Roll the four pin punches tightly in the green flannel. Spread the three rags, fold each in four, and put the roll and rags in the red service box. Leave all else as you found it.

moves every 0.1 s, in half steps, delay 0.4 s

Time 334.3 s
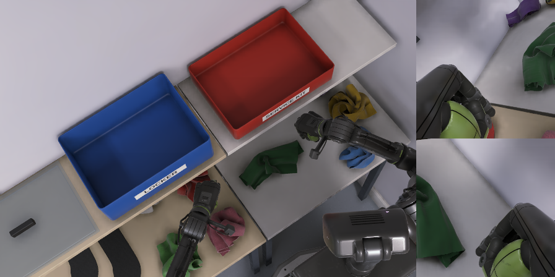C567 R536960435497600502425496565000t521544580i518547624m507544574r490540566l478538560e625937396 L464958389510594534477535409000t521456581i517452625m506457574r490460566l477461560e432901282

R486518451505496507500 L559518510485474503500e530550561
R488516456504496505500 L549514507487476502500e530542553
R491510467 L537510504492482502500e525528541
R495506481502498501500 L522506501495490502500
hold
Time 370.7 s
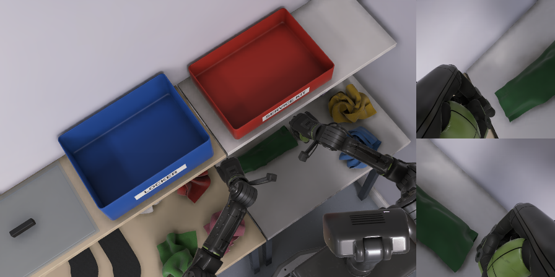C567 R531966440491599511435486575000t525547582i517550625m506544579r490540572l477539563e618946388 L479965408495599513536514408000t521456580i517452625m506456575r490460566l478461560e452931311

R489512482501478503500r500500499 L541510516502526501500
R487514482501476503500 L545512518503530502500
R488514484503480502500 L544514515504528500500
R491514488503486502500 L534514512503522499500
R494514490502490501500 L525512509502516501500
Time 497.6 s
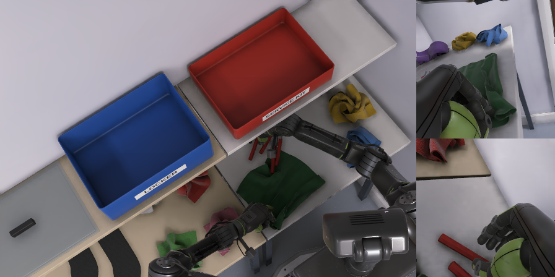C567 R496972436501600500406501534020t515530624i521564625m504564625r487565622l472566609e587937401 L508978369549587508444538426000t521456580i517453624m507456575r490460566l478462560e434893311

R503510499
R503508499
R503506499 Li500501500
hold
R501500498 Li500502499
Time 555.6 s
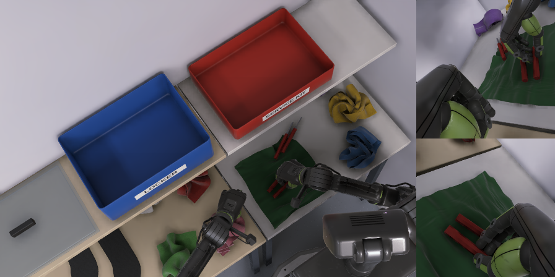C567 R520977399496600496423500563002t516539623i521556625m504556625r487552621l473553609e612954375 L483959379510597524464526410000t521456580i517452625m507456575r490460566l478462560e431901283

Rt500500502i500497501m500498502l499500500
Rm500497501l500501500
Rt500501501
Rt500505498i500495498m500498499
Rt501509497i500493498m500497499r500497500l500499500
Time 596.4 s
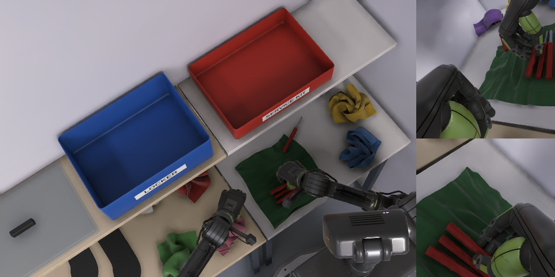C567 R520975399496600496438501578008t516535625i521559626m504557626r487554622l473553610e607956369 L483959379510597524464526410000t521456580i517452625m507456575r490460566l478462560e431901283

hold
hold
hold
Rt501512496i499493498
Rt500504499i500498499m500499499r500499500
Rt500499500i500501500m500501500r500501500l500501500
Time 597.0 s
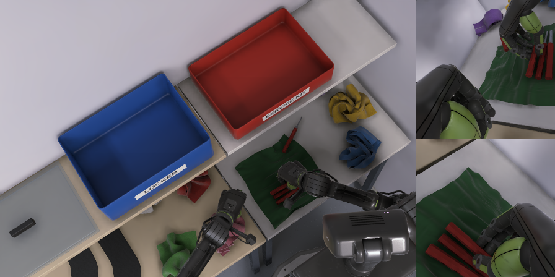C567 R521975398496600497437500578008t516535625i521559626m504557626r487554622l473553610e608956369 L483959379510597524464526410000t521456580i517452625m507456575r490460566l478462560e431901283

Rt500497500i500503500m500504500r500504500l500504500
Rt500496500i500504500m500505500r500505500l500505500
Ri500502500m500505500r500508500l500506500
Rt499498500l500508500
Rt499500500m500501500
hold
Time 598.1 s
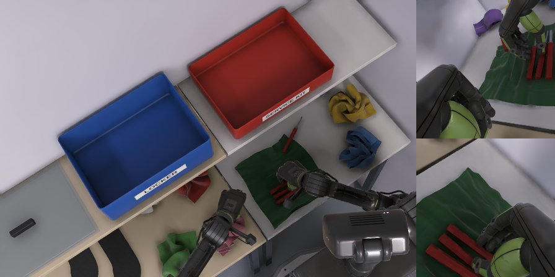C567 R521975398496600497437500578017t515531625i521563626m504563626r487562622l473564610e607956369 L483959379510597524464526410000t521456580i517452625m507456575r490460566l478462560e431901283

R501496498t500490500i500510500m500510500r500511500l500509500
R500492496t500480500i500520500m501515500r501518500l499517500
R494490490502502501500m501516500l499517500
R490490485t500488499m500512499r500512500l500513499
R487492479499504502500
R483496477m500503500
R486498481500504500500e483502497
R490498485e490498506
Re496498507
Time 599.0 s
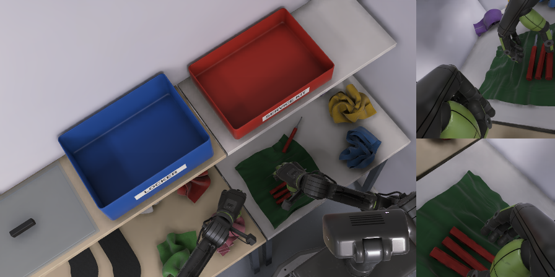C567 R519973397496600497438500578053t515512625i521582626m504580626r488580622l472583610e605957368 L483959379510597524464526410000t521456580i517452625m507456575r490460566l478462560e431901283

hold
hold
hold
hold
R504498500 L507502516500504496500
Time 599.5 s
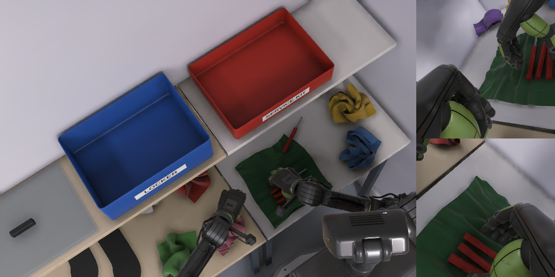C567 R515973392496600497440500580057t515511624i521583626m504583626r487583622l472585609e602957367 L483959379510597524464526410000t521456580i517452625m507456575r490460566l478462560e431901283

R508500502 L514506533500510491500
R509502505500498500500 L522512551502514488500
R509504508500496500500 L527516563502518485500e500472587
R510504506 L521514560501518487500e504470587
R509502505 L513510551501512489500e511500559
R506500501500498500500 L515510543501510489500e518542533
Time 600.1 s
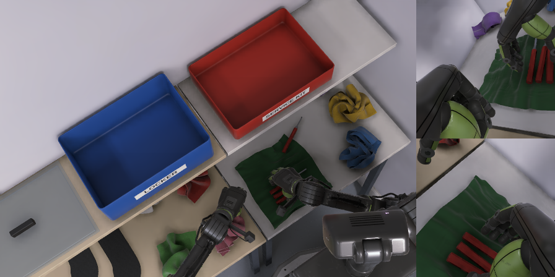C567 R516973392496600497440500580057t515511624i521583626m504583626r487584622l472585609e602957368 L484960383514596523461527412000t521456580i517452624m507456575r490460566l478462560e431901287

R504502500 L519512545502512488500
R504502500 L521516553502516485500
R505504503 L522520556502516485500
R503506502 L521522548502512488500
R504506500 L519522536502508492500
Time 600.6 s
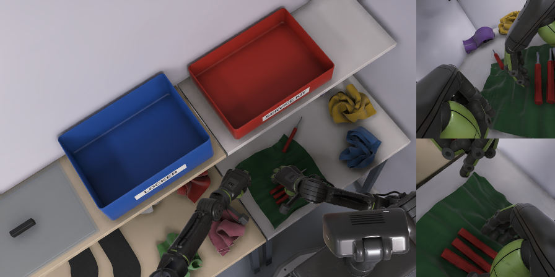C567 R518974394496600497438500578057t515511624i521583626m504583626r487584622l472585609e605957369 L489964398528594521453533418000t521456580i517452624m507456575r490460566l478462560e433901305

R503504499 L516524520502506497500
R501504498 L512524511
R501506498 L510526506
R501504498 L510524503
R501502498 L508518502
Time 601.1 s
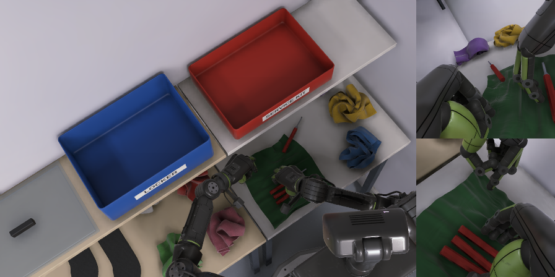C567 R518976395496600497438500578057t515511624i521583626m504583626r487584622l472585609e607956368 L495970411541589518448539424000t521456580i517452624m507456575r490460566l478462560e444918315

R501502498 L503508502
hold
L503498499
hold
hold
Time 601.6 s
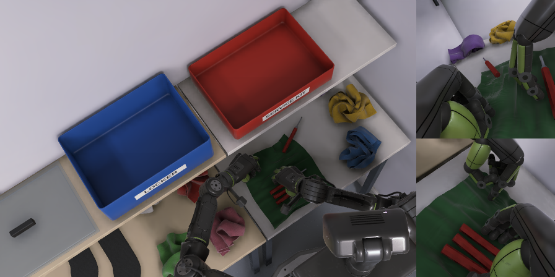C567 R519978395496600497438500578057t515511624i521583626m504583626r487584622l472585609e607957368 L498977414542589518447540425000t521456580i517452624m507456575r490460566l478462560e449923318

hold
L501498498
L501502498
L501504498
L503504499
L503502499
L503502499
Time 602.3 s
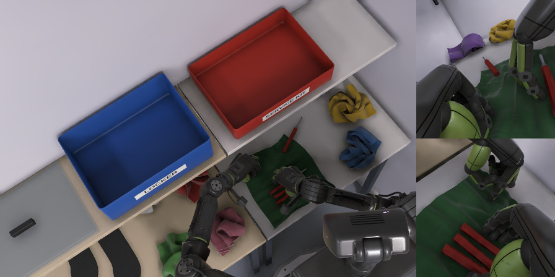C567 R519978395496600497438500578057t515511624i521583626m504583626r487584622l472585609e607957368 L498977414542589518447540425000t521456580i517452624m507456575r490460566l478462560e449924318

hold
L501502498
hold
hold
R503498499500498500500
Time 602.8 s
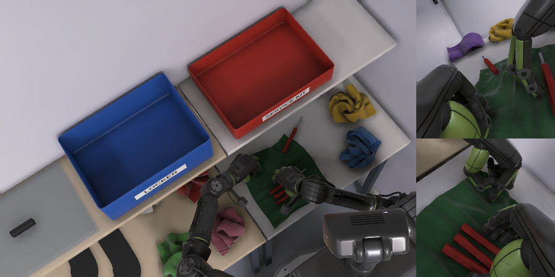C567 R519978394496600497438500578057t515511624i521583626m504583626r487584622l472585609e607957368 L498979414542589518447541425000t521456580i517453624m507456575r490460566l478462560e450924318

R504498497 L502504497
hold
R503498495
R504498493
R504498493 Li500499500
R506498494
R506498494
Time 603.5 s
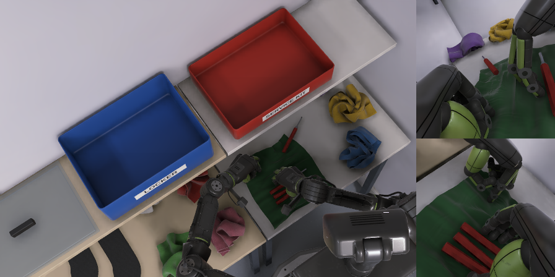C567 R519978394496600497437500578057t515511624i521583626m504583626r487584622l472585609e608956368 L498979414542589519447541425000t521456580i517452624m507456575r490460566l478462560e450925318

R504498493 Li499497501
R504500493i500500499 Li499498501
R504500493 L501504498i499497501
R503498495
R505498496
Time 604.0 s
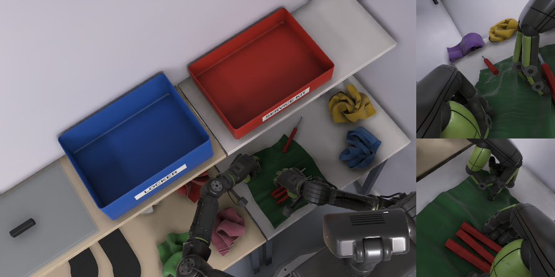C567 R520978393496600497437500578057t515511624i521583626m504583626r487584622l472585609e609957367 L498979414542589519447541425000t521456580i517453624m507456575r490460566l478462560e450925318

hold
R502500497m500500499
Li500499500
R501498498
Ri500499501
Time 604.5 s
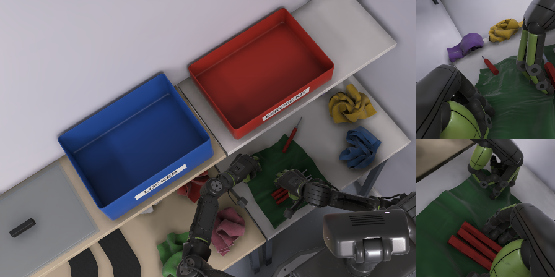C567 R521978392496600497437500578058t515511624i521583625m504583626r487584622l472585609e609957366 L498979414542589518447541425000t521456580i517451625m507456575r490460566l478462560e450925318

Li500501500
Rt500511500i500488500m500489500r500489500l500489500 Li500502499
R502498501i500500499 Li500501500
R502498501500502500500t500502500i500500499m500496500r500495500l500496500
R501498503500504500500t500504500i500498500m500501500r500497500l500498500 Li500501500
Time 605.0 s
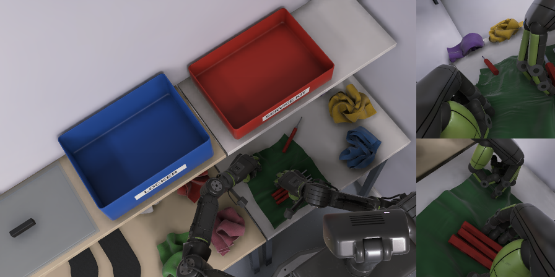C567 R521978391496600497437500578058t515511624i521584625m504584625r487584622l472585609e609957366 L498979414543589519447541425000t521456580i517451625m507456575r490460566l478462560e450925318

R501498503500504500500t501506499i500493500m500501500r500498500l500498500
R502498505500504500500m500499500
R503500504500506500500t500502500i500497500m500496500
R501500503500506500500t499497500i500497500m500496500
R501498503500504500500t500498500i500501500m500501500r500498500l500498500
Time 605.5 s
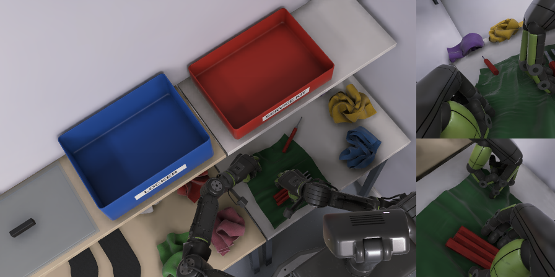C567 R521978392496600497438500579044t515519624i521579625m504577625r487574622l472577609e609957366 L498979414543589519447541425000t521456580i517452625m507456575r490460566l478462560e450925318

R501498503t500504500i500498500m500501500
R502498501500502500500t500507500i500498500m500501500r500498500l500498500
Ri500497500m500499500
Rt500506499i500497500m500498500l500499500
Rt500506499i500496500m500498500r500498499l500498500
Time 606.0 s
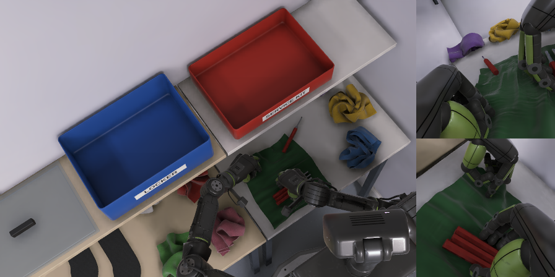C567 R521978393496600497442500581038t515521624i521573625m504574625r487571622l472573609e608957365 L498979414543589519447541425000t521456580i517452625m507456575r490460566l478462560e450925318

Rt500498500i500499500m500498500r500501500l500502500
Rt499497500r500502500
Ri500499500
Rm500499500r500501500
Ri500498500
Rt500501500
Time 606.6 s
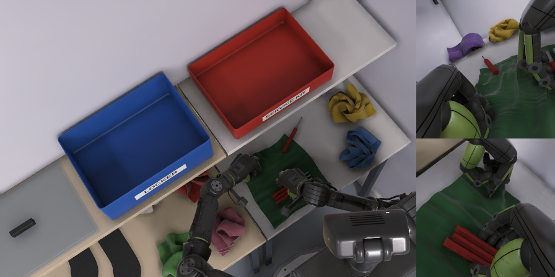C567 R521978393496600497442500582034t515524624i521572626m504573625r487570621l472571609e608957365 L498979414543589519447541425000t521456580i517452625m507456575r490460566l478462560e450925319

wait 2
Rt500496500i499504499m500504500r500504500l500505500
Rt500495500i499505499 L500500496
Ri500506499 L500498496
Rt500498500i500502500 L499494497
L499490497
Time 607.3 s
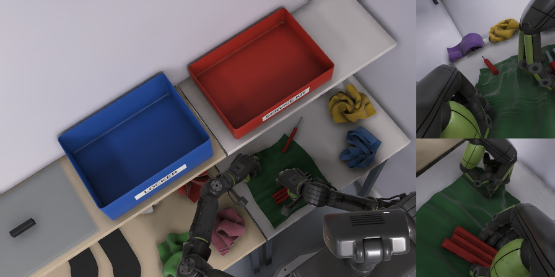C567 R521978393496600497442500582035t515521624i521571626m504572625r487572622l472574609e608957365 L498979414543589519447541425000t521456580i517452625m507456575r490460566l478462560e450925318

R501496498501502503500t500501500i500499501 L499488497
L501490498
L501492498
hold
hold
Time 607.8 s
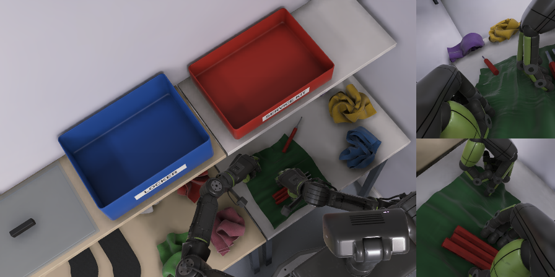C567 R521978393496600497442500582045t515517624i521577625m504576625r487576622l472578609e608957365 L498978414542589518447540425000t521456580i517452625m507456575r490460566l478462560e449924318

hold
R500494500 L497484494501496503500
R500488500 L493470484499492506500
R501480498501498498500 L489460475498488512500
R502476501 L485456466498486515500e448422478
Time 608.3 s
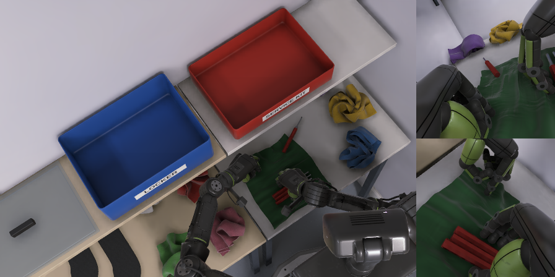C567 R521977393495600497443500582043t515518624i521576626m504576625r487576622l472578609e608957365 L498977413542589518447540425000t521456580i517452624m507456575r490460566l478462560e449923318

R504476509500496500500 L482458458501486514500
R507480520500494500500 L482464454499486513500
R507482532500490500500 L485472453499488511500
R510486540500488500500 L488478452498490508500e480460466
R514488549500484500500 L487484449498490508500e486506439
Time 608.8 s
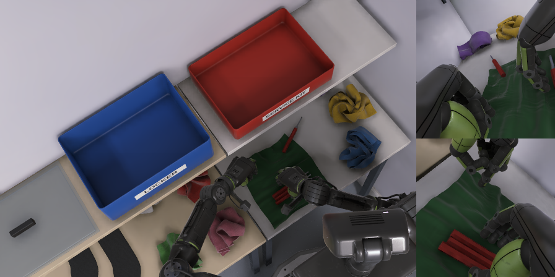C567 R521974393496600497442500582043t515518624i521576626m504576625r487576622l472578609e606957366 L495969408533592521451536421000t521456580i517452624m507456575r490460566l478462560e440912313

R516488562500480500500 L483484445497488510500
R517486572500478500500 L479482440499488511500
R518486574500478500500 L479482440499488511500
R518488565500480500500 L482486446500488509500
R515490552500484500500 L487490458499492506500
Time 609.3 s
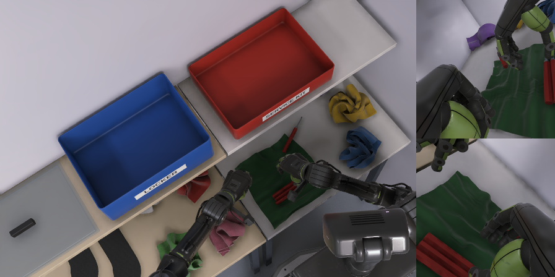C567 R523970405496600497433500574043t515518624i521576626m504576625r487576622l472578609e609954374 L489962394520595523457530415000t521456580i517452624m507456575r490460566l478462560e432897303

R509492533502490501500 L494492474498496503500
L499496490499498502500
hold
L501498498
hold
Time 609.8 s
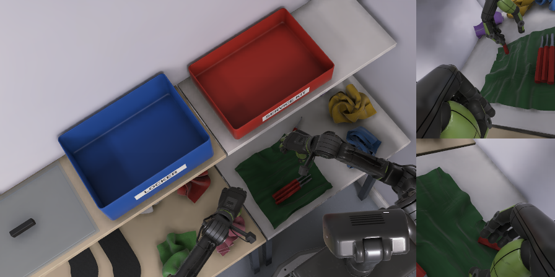C567 R527967422497600496420501561043t515518624i521576626m504576625r487576622l472578609e614947387 L484958380511596524464526411000t521456580i517452624m507456575r490460566l478462560e431899285

hold
hold
R501500498
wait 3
R500500516500494500500t500512500i500487500m500489500r500488500l501488500
R499504534500486500500
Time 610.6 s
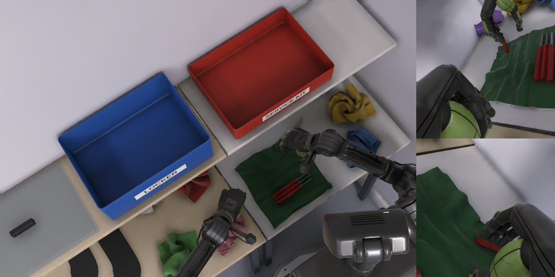C567 R527967423497600496420500560043t515518624i521576626m504576625r487576622l472578609e615947388 L483958379510597524464526410000t521456580i517452624m507456575r490460566l478462560e431899284

R499508555499480502500t500508500i500494500m500492500r500492500l500492500
R498512565499476502500t501505499i500497499m500499500r500496500l500496500
R498514561500478500500t500502500i500498500m500497500
R499514547500482500500t500502499i500496499m500499500
R500514530499488502500t500505499i500495499m500498499
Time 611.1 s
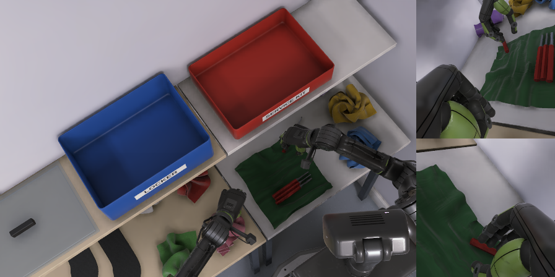C567 R526968428498600496416500554023t515527624i521565626m504567625r487566622l473568609e615945390 L483958379510597524464526410000t521456580i517452624m507456575r490460566l478462560e431899284

R500516516500494500500t500501500i500499500m499500500
R501512507t500504500i500498500m500499500
R502508501t500499500i500501500m500500501
R501504498t500498500i500502500m500499500
hold
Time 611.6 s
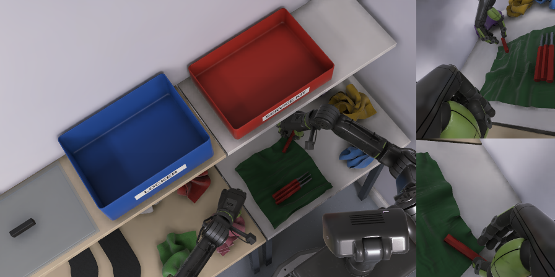C567 R526973441498600494408500540017t515531624i521562625m504564625r487564622l472566609e613940398 L483958380510597524464526410000t521456580i517452624m507456575r490460566l478462560e431899284

Rt500498501m500499500
hold
hold
hold
hold
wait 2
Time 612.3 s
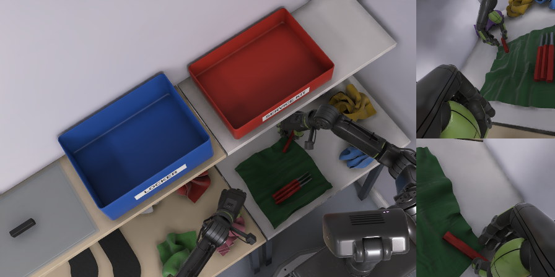C567 R526975442498600495408501539018t515530624i521563625m504563625r487564622l472566609e612940398 L483958379510597524464526410000t521456580i517452624m507456575r490460566l478462560e431899284

hold
R502500501500498500500
R503502499
R503504499499498502500
R503508499
R504508500502498501500
R504506497
R504506497500498500500
R503506499500496500500
R503504499
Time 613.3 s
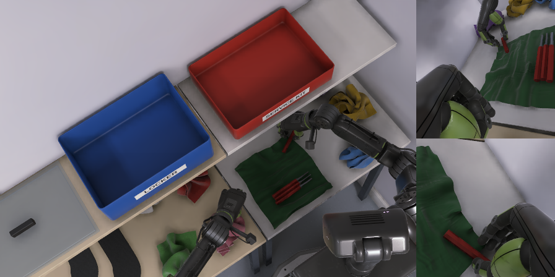C567 R526976442498600494407500538018t515530624i521563625m504563625r487564622l472566609e612940398 L483958379510597524464526410000t521456580i517452624m507456575r490460566l478462560e431899284

R503500499
hold
hold
hold
R501500498
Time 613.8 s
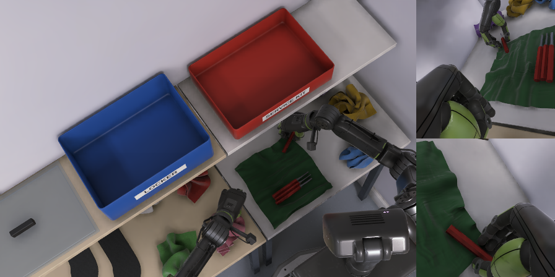C567 R526978442498600495407500536018t515530624i521563625m504563625r487564622l472566609e613940397 L483958379510597524464526410000t521456580i517452624m507456575r490460566l478462560e431899284

R501502498
R501504498
R501504498
hold
hold
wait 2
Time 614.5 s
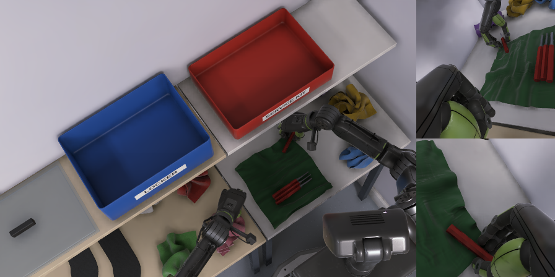C567 R527979442498600495407500536018t515530624i521563625m504563625r487564622l472566609e613941397 L483958379510597524464526410000t521456580i517452624m507456575r490460566l478462560e431899284

Rt500506500i500496500m500495500r500494500l500495500
hold
Ri500496500m500495500r500494500l500495500
Rt500507499i500496500m500495500r500494499l500494500
Rt500503499i500497500m500495500r500494500
Rt500504499i500499500m500499500r500496500l500495500
Rt500510497i500496499m500498499r500498500
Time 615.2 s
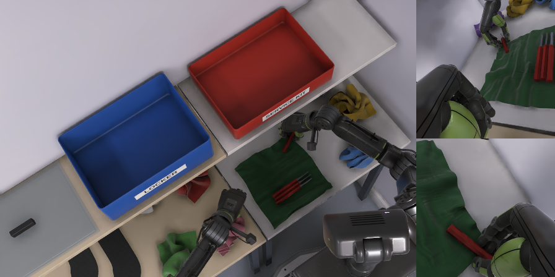C567 R527979442498600495407500536012t515532625i521560625m504559625r487559622l472561609e613941397 L483958379510597524464526410000t521456580i517452624m507456575r490460566l478462560e431899284

R504504497t501516495i500494497m500497498
Rt501519494i500492497r501497499
hold
Rt501517495
hold
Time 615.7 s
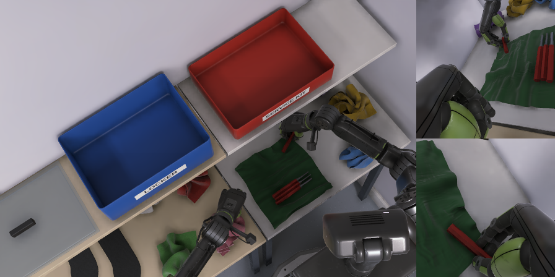C567 R526979442498600495407500536009t515533625i521559626m504556625r487553622l472555609e613941397 L483958379510597524464526410000t521456580i517452624m507456575r490460566l478462560e431899284

hold
R501504498
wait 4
R502500497
R502496497
R501490498
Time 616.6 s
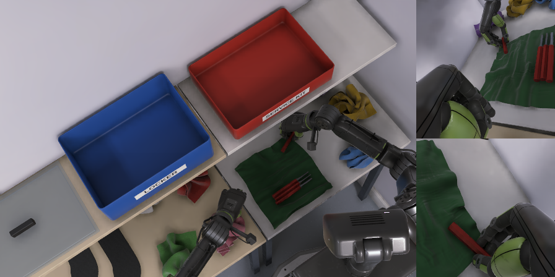C567 R527979442498600495407500536008t516535625i521559625m504556625r488553622l472554609e613941397 L483958379510597524464526410000t521456580i517452624m507456575r490460566l478462560e431899284

R501482498
R501478498
R500478496
R501480489500504500500
R501484482501506498500
R499490474501508498500
R497492464500510500500
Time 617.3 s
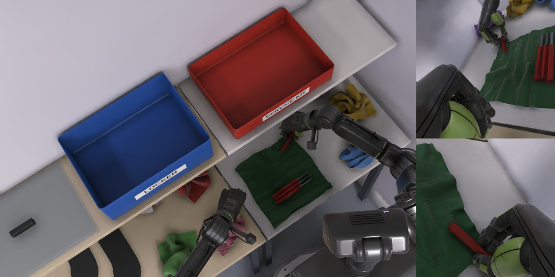C567 R527976442498600495407500536008t516535625i521559625m504556625r488553622l472554609e613940398 L483958379510597524464526410000t521456580i517452624m507456575r490460566l478462560e431899284

R498494455500512500500
R497496452500512500500
R497498452500512500500
R498498451500514500500
R498498451500514500500
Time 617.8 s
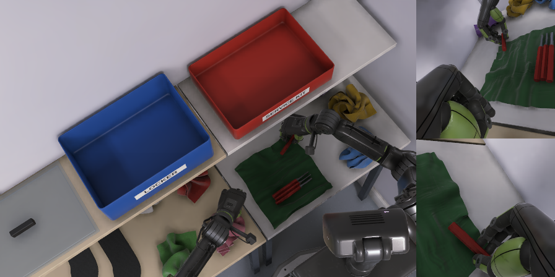C567 R526973436498600495409500541008t516535625i521559625m504556625r488553622l472554609e615941396 L483958379510597524464526410000t521456580i517452624m507456575r490460566l478462560e431899284

R498498451500514500500
R497496452499514502500
R497496452500512500500
R498498451500512500500
R498498451500514500500
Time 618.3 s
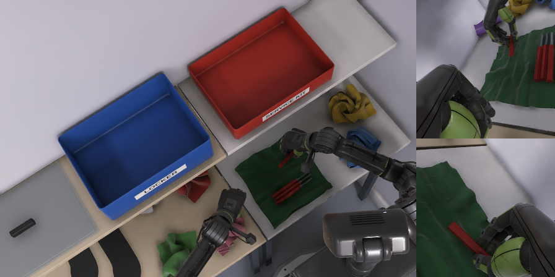C567 R525973423498600496415500553008t516535625i521559625m504556625r488553622l472554609e616946388 L483958379510597524464526410000t521456580i517452624m507456575r490460566l478462560e431899284

R497498452500514500500
R497498452500512500500
R498498451500512500500
R497498452500514500500
R498498458500512500500
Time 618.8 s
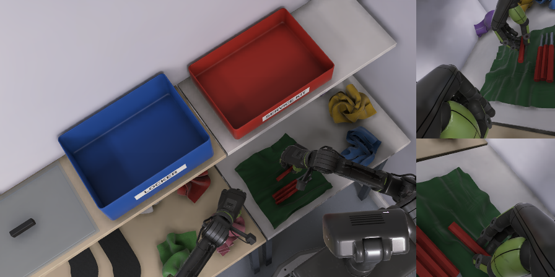C567 R524973411497600496422500562008t516535625i521559625m504556625r488553622l472554609e614951380 L483958379510597524464526410000t521456580i517452624m507456575r490460566l478462560e431899284

R499500465500510500500
R500502472500506500500
R501502482500504500500
R502504492
R502506497
